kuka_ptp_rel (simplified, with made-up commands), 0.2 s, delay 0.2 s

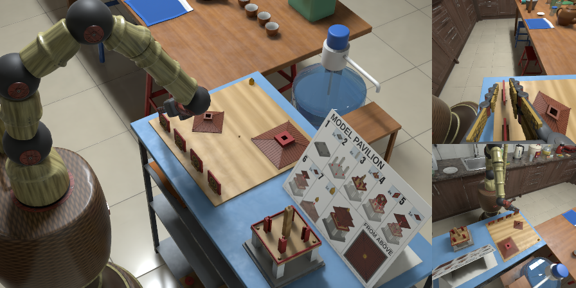R joints 6 6 44 99 -126 -60 -144, 478 147 112, -9 72 -69, 99 12 -1, 27. Torso joints 167. Camera 22 -1242 1507, 28 62 -73, 91 -42 -1

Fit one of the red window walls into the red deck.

PTP_REL {A1 -0.45, A2 0.49, A3 0.55, A4 -0.16, A5 0.71, A6 0.69, A7 -0.67}
